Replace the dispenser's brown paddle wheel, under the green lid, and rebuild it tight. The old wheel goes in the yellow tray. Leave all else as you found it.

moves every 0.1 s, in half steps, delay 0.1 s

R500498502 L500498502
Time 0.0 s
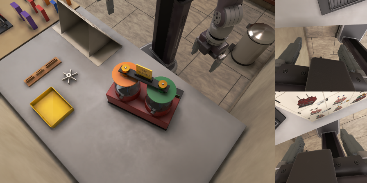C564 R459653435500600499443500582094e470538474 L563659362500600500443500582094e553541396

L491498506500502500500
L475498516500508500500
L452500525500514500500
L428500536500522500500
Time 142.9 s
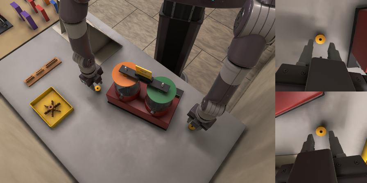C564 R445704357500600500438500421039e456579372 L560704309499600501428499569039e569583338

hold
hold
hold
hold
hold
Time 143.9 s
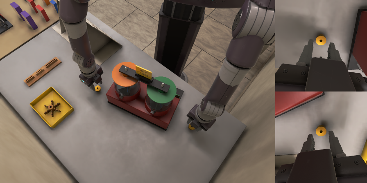C564 R445704358500600500438500421039e456579372 L559705308500600500427500569039e569585339

R502522501 L503524504499498502500
R502536501 L503536504499496502500
R502542501 L503542504
R502532501 L504534502
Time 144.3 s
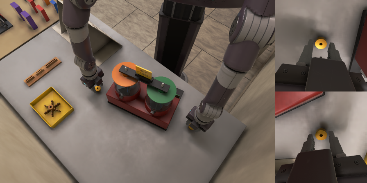C564 R445711357500600501438501421039e456585372 L560711309499600500426499568039e570590339

R501518503 L504518502
L501506503
hold
R502498501
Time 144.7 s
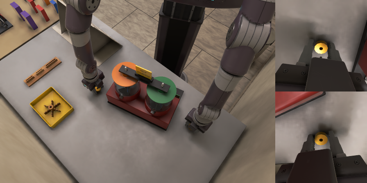C564 R445715357500600500438500421039e457590373 L560715309499600500426499568039e570596340

R502498501500500500483 L502498501500500500482
hold
hold
hold
hold
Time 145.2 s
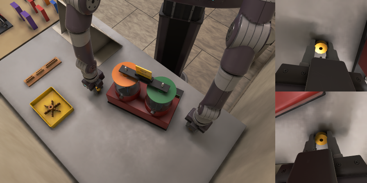C564 R445715357500600500438500421030e457590373 L560715309499600500426499568030e570596340

hold
R502484501 L502484501
R502466501500498500500 L501466503500498500500
R506444501500492500500 L497442505500490500500
R512428499500484500500 L489424508500484500500
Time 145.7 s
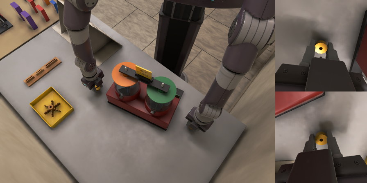C564 R445710357500600500440500420030e457587372 L560711309499600500425500566030e570592339

R517424498500474500500 L483414511501474498500
R522426496501466498500 L479414514503466499500
R525426495501464498500 L477414513502464501500
R526428493500462500500 L477416513502464501500
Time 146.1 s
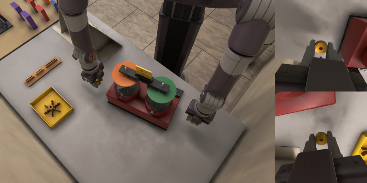C564 R449694356500600500457500409030e459571371 L555692311500600499413500549030e567574340

R525430495500462500500 L477416515502464501500
R525430495501464498500 L477416515502462501500
R525430495501464498500 L477416515500462500500
R523430494501464498500 L477416515500464500500
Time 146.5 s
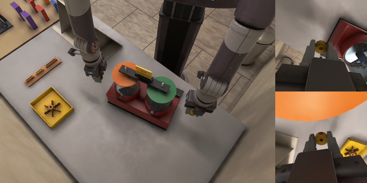C564 R454678355500600500485500401030e464555371 L550674313499600499403500523030e564557344

R523430494500464500500 L474416516502464501500
R523430494500464500500 L472416515502464501500
R523430494501464498500 L465420520503464499500
R526430493501462498500 L453420525503464499500
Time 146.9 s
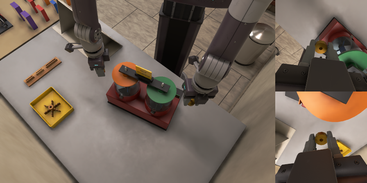C564 R459663353500600500513500401030e470541373 L544656317500600499400500495030e563542351

R528436494500462500500 L438428533502468501500
R530444493500464500500 L426440539500470500500
R536454491501464498500 L422456543500472500500
R539464489501464498500 L426476539501478503500
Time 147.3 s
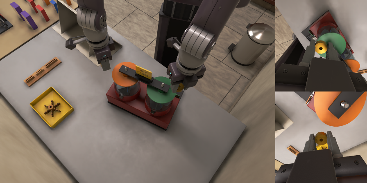C564 R466649351499600500540500409030e477529377 L530642324501600499404500471030e558532360

R543468486498464499500 L445496528501484503500
R547472488501464498500 L469510516502490501500
R547474488501464498500 L489508508
R546474485498466499500
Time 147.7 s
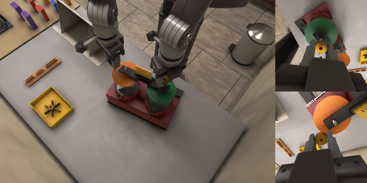C564 R475643348500600500564500424030e484524378 L519642329500600500408500461030e552532363

R544480489498466499500
R540488492500470500500
R528498494500480500500
R514508498501488498500
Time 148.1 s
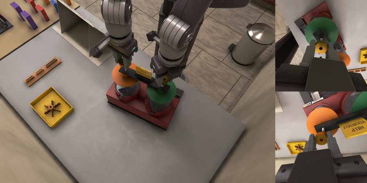C564 R484639345499600500581500441030e490521379 L520642329500600500408500461030e552532363

L500498500
R502502501
hold
hold
